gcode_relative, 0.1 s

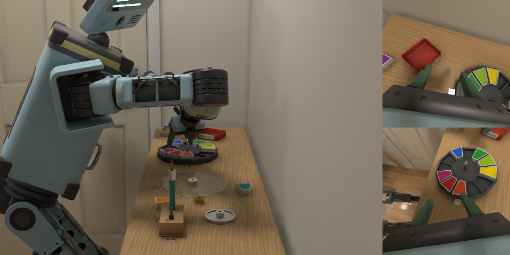R 376 30 98, -11 63 -77, 98 19 1, 68. L 517 308 85, 60 -14 -79, -23 -97 0, 68. Base. Camera -11 -1709 621, 23 94 -26, 97 -24 0

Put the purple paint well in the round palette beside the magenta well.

T2 G91 G1 X6.0 Y21.0 Z-0.8 A0.3 B0.7 C8.4 S67.8
